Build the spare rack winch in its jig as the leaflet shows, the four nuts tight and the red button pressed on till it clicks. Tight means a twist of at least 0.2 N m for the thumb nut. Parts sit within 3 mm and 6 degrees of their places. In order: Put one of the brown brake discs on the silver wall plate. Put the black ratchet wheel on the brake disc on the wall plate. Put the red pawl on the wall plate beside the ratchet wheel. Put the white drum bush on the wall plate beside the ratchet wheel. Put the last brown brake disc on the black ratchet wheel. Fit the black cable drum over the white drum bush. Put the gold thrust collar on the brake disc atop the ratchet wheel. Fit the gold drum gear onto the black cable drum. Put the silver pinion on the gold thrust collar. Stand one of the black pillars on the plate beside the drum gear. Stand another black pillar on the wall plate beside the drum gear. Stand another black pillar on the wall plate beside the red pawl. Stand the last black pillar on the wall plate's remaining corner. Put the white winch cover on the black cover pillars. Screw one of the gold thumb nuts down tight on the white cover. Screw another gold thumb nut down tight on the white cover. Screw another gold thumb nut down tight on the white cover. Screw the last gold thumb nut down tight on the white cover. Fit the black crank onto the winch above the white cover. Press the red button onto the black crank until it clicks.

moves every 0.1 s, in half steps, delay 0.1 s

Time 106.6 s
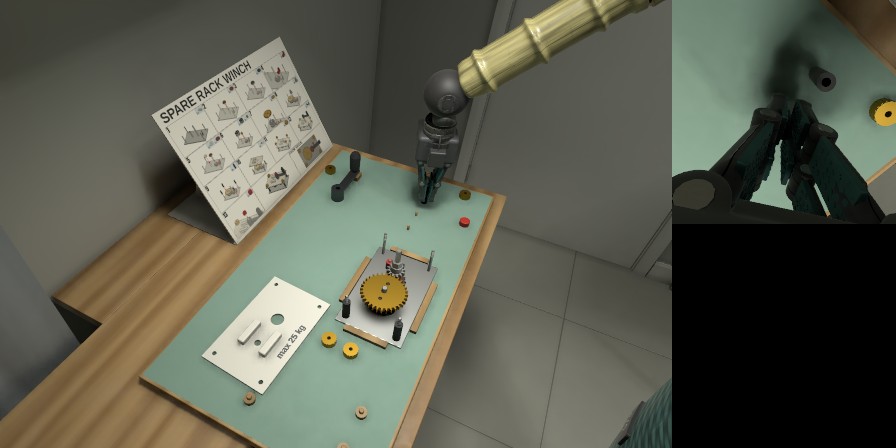C545 R554664446500600500600500492007e649534429

R497450492500498500500e519486491
R478444465500490500500e503480484
R457452436501482498500e479478478
R446462418499476497500e464478476
R442468410498474499500e457482478
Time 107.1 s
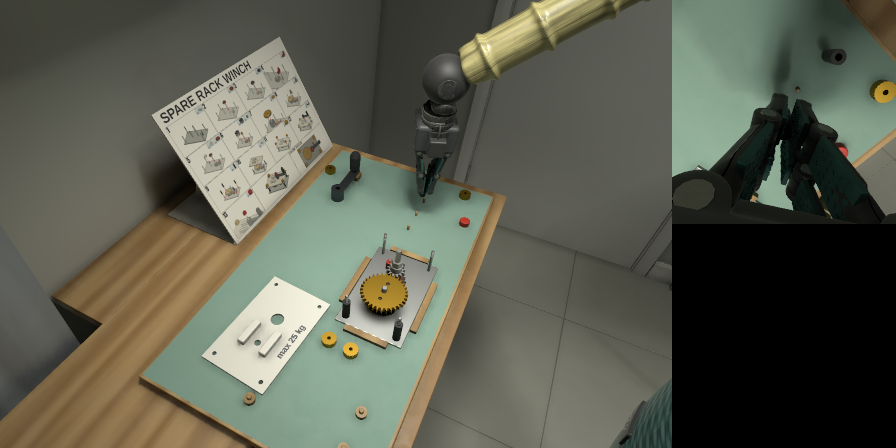C545 R550653439500600501600500499007e649530426

R442472410499474502500e455486479
R443476413499474502500e454488480
R443482413498474499500e451492483
R447488419498476499500e448496484
R460502440497482501500e459500489
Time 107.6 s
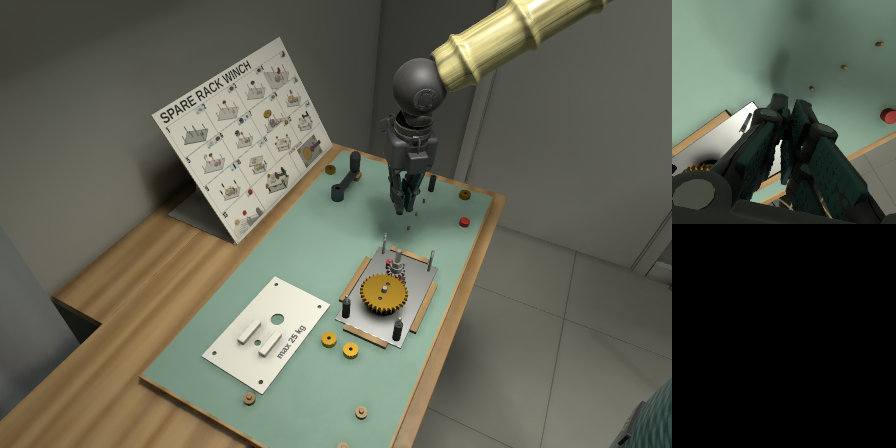C545 R536646417500600501598500521007e636525419

R478514465499490502500e473506497
R491512485e487506501
hold
hold
hold
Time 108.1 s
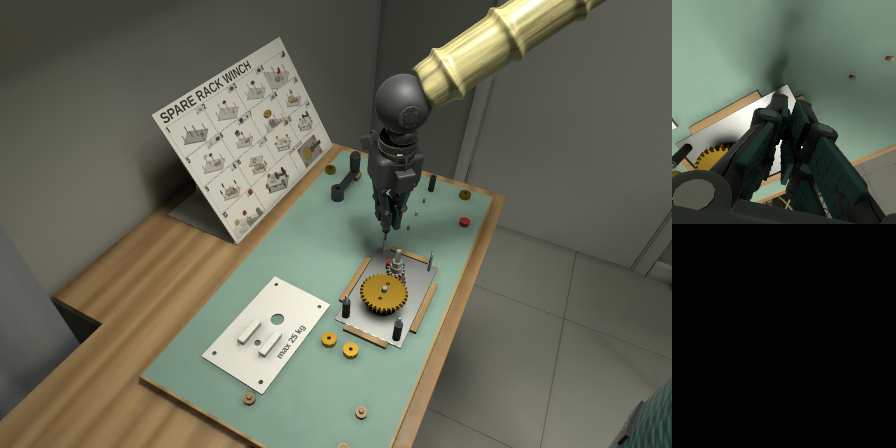C545 R528647405500600500595500533007e629525417

hold
R501504498
R501506498
R499506497
R499506497
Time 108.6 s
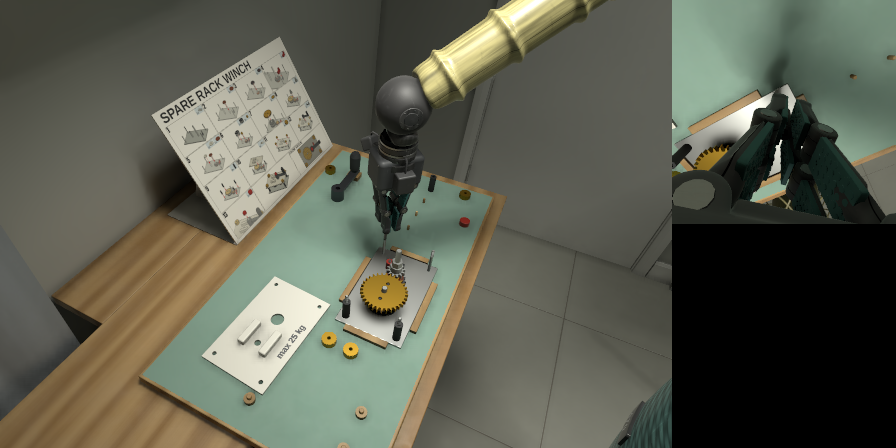C545 R528648405500600500595500532007e629525417

R500508500
R500508500
hold
hold
hold
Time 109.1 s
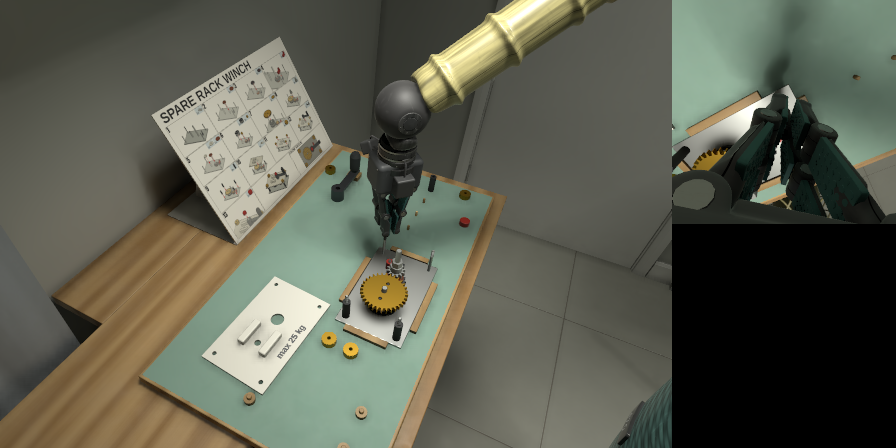C545 R528649405500600500595500532007e628526417

R500520500
R500540500
R500550500e480520511
R500550500e479520513
R500538500e482512506
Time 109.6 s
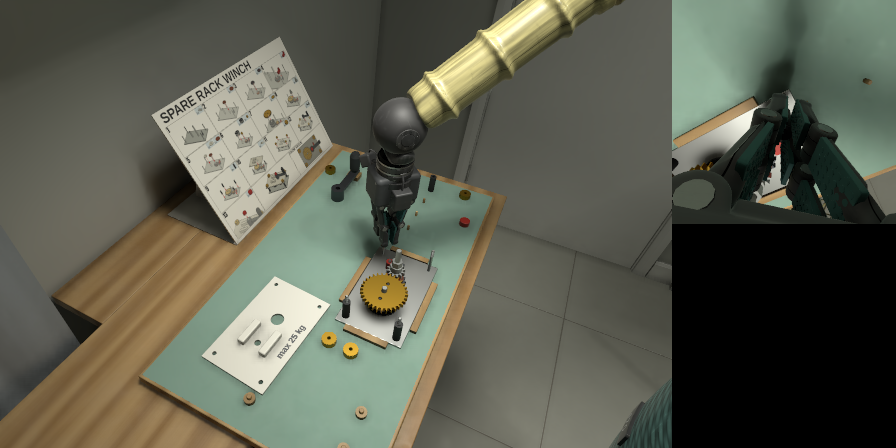C545 R528658405500600500595500532006e624528419

R500524500e488504502
Re496502500
R500502500
hold
hold
R500500500500500500512
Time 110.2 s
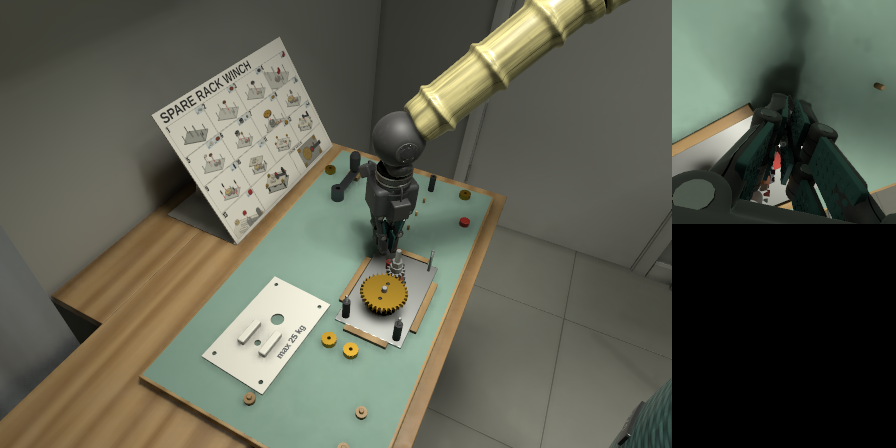C545 R528663405500600500595500532006e621531420

hold
hold
hold
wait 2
R501478498
R502454501500500500503
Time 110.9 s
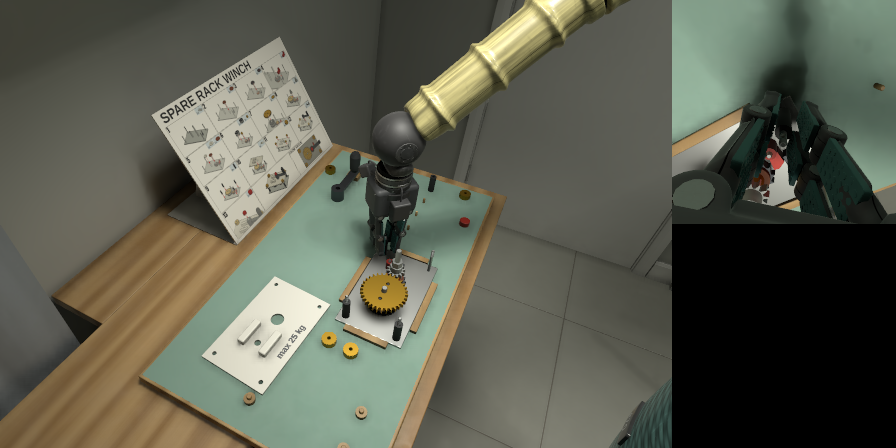C545 R528663405500600500595500532019e621531420

R510436513500496500500
R520438530500494500505e556490511
R535466556498488499500e564510527
R548496577499482497504e566526539
R550508586501480498500e567532541
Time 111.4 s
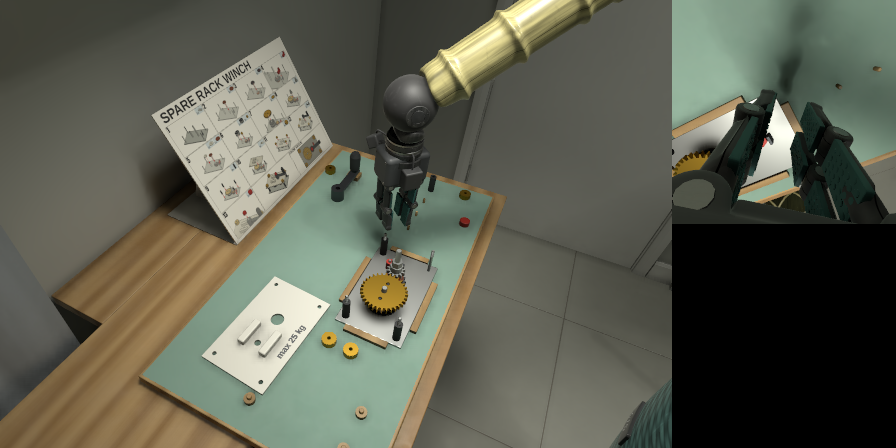C545 R533649412500600500593500538026e634528422

R552506587500480500503e568530540
R553504585500480500500e568530535
R553504585503482499503e566532530
R553504585503482499500e563534527
R551502585501480498500e560532523
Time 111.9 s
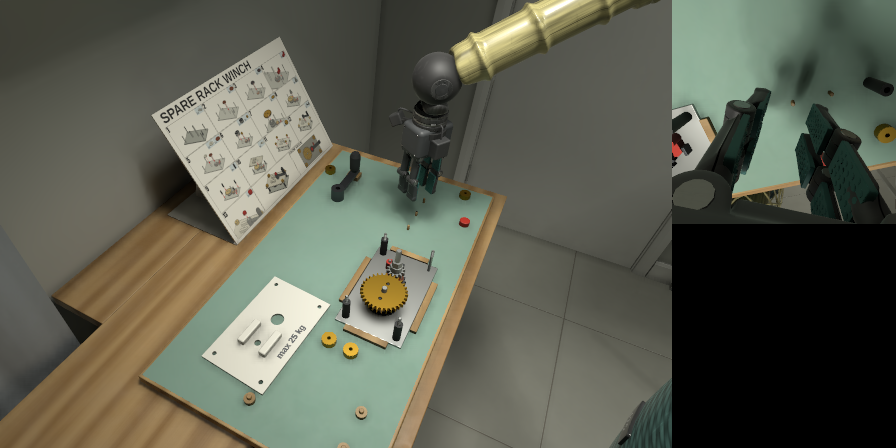C545 R547651436500600500584500554037e653537432

R550502582501480498500e554530521
R543506573500484500503e547528518
R531514550502490501500e529522512
R517518527503494499500e511516509
R505512509e500506504
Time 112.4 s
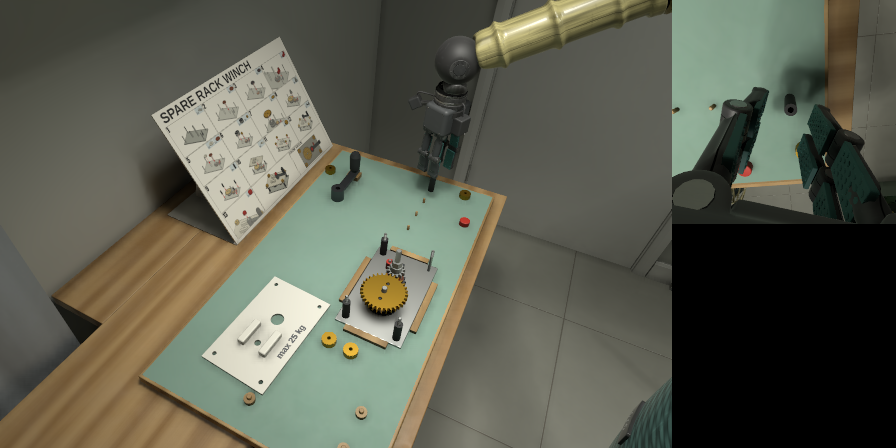C545 R559653457499600499574501567040e667546438

hold
hold
hold
R497514497500500500487
R495528496500500500485
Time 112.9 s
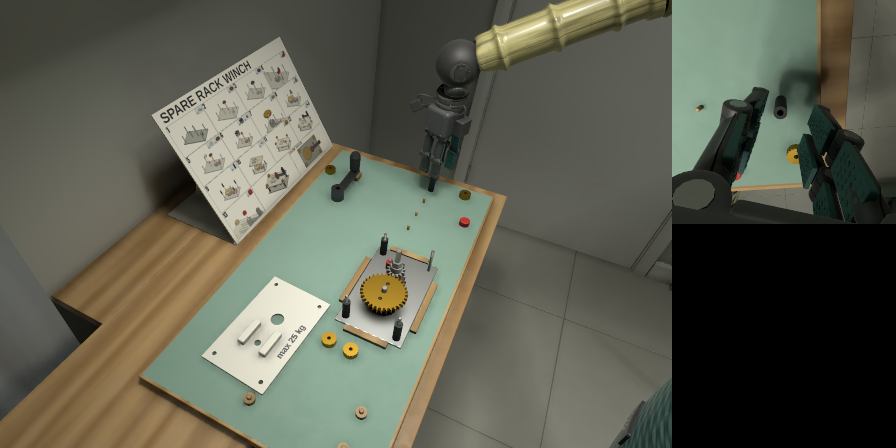C545 R560654458500600500573500568040e667547439

R497536497
R499534497
R499524497
R498514499
R498506499
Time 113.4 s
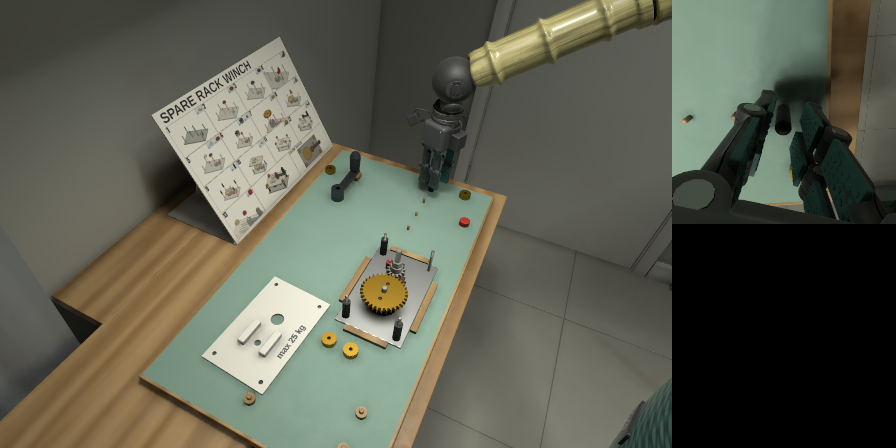C545 R560663457500600500573500568025e664549440

hold
hold
R500500500500500500475
hold
hold
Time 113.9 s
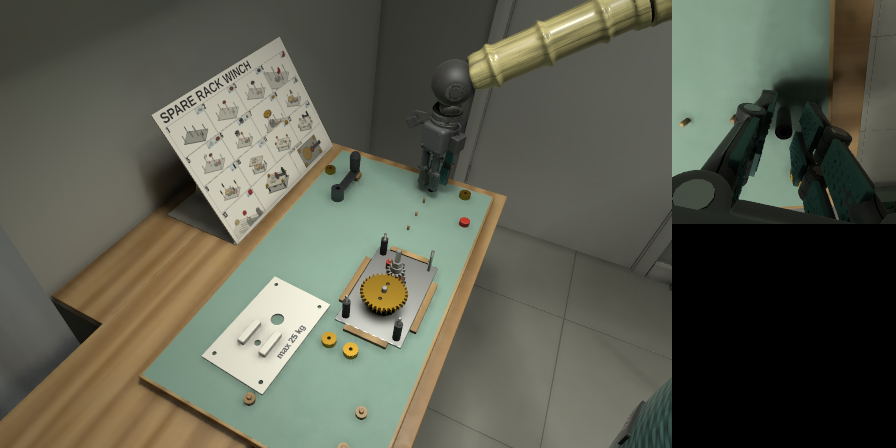C545 R559664457500600500573500568020e663549440

hold
hold
hold
R501476498e512498498
R499456493500498500500e517490492
R494450467500484500500e512482488
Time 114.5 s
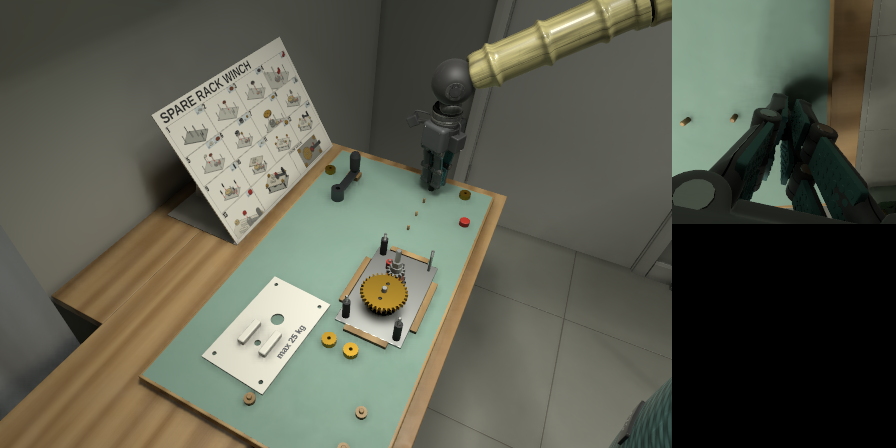C545 R559662457500600500573500568007e664549440

R490458437501470498500e507482488
R485468418501460498500
R484478409498456499500
R484482404498454499500e491486492
R482482403498454499500e489490495
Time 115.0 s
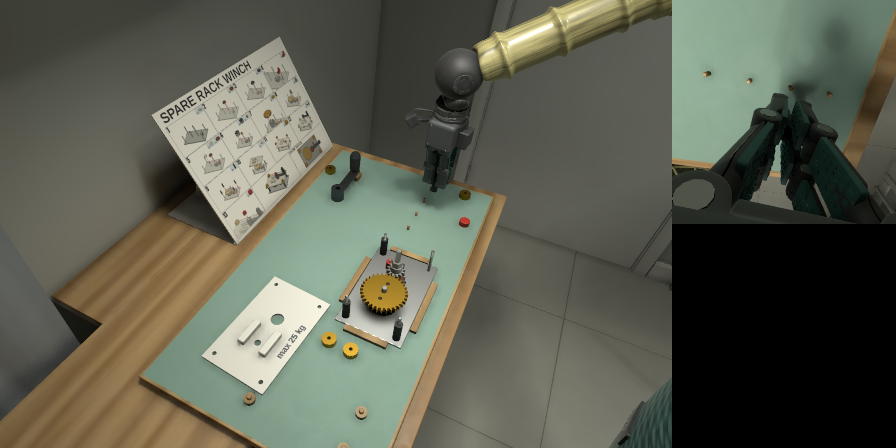C545 R557652440500600501551499586007e665543437

R483482402497452501500e485490494
R482482403497452501500e481488494
R482482403500454500500e475488494
R482484403498454499500
R485488407498456499500
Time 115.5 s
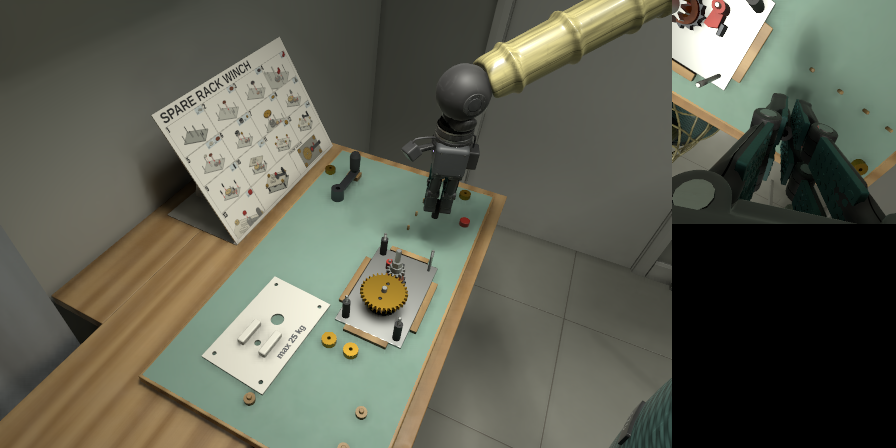C545 R553647414500600501508499600007e660540434

R488494417497460501500
R490506441497472501500e474502500
R494514467498484499500e480508507
R497512488
R497504497499498502500
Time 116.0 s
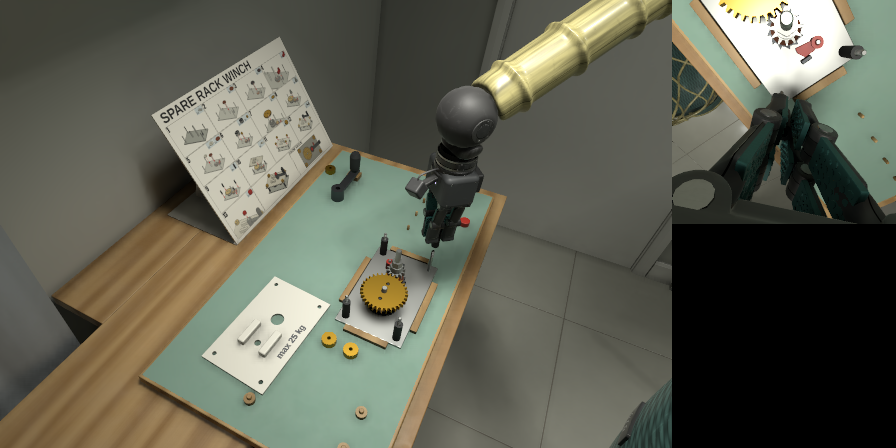C545 R550647395500600501477500597007e651538433

hold
hold
R500500500
R499502497
R500504496
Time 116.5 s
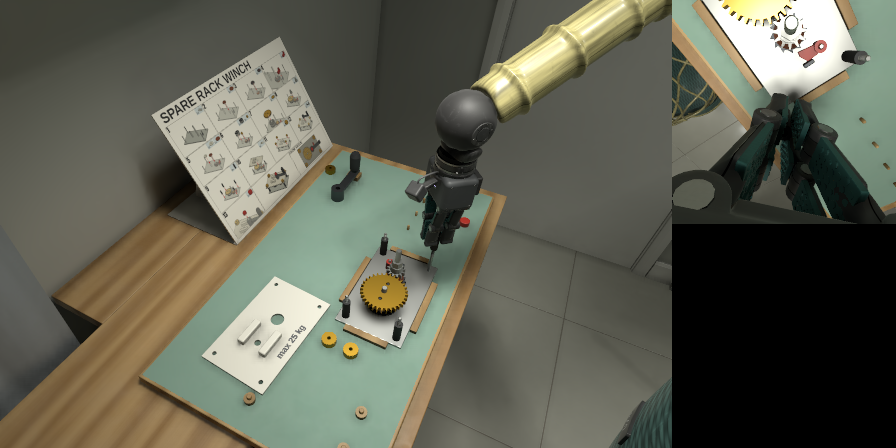C545 R550647395500600500476500597007e651538433

R499508497
R498508499
R499506497
R501506498
hold
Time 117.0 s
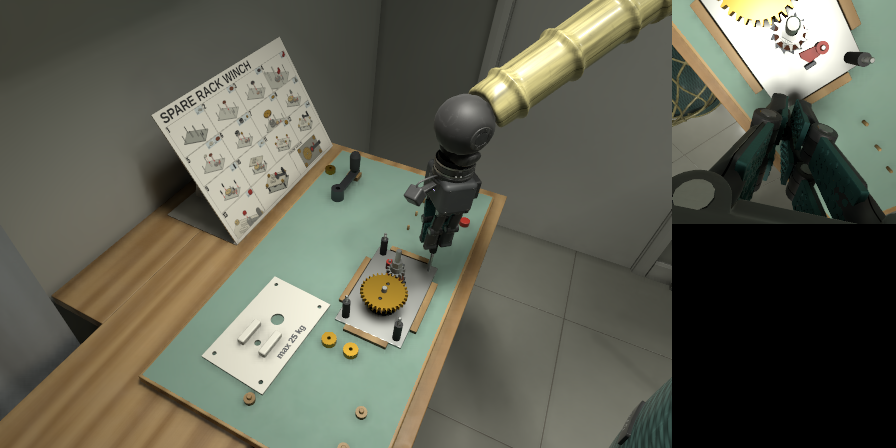C545 R550649394500600500476500597006e650538433

R498504499498500499500
hold
hold
hold
hold
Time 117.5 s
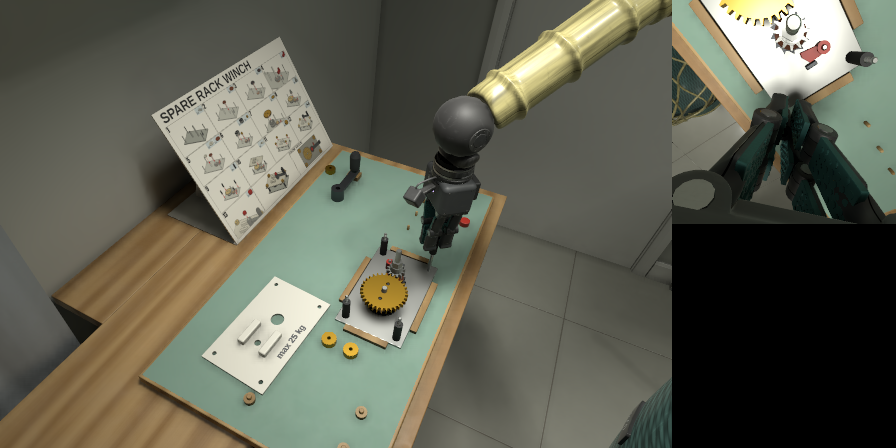C545 R550650394500600500476500597006e650538433

R501518498
R501538498
R499550497e476518510
R500550500e477522512
R501538498e483516508
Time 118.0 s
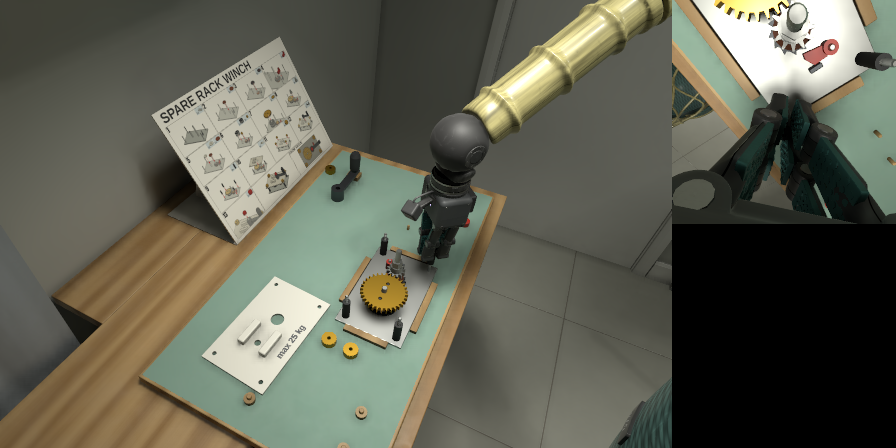C545 R550658394500600500476500597006e646540434

R499524497
hold
hold
R500500500
hold
R500500500500500500512
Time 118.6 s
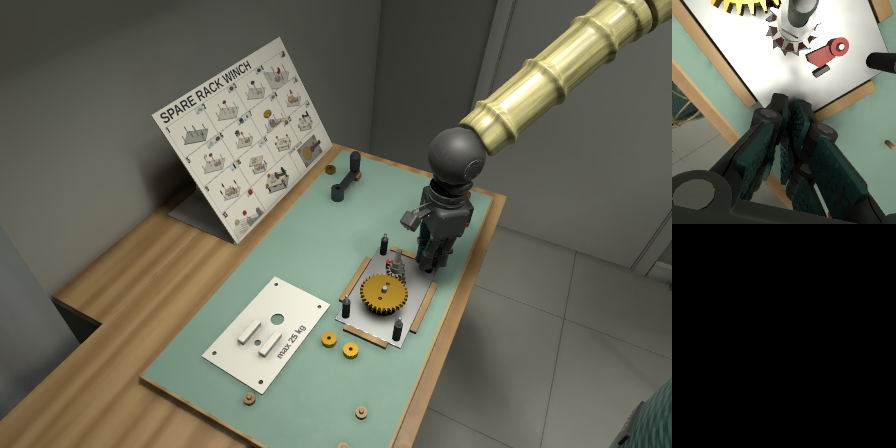C545 R550663394500600500476500597006e644543435

hold
hold
hold
hold
hold
R500476500
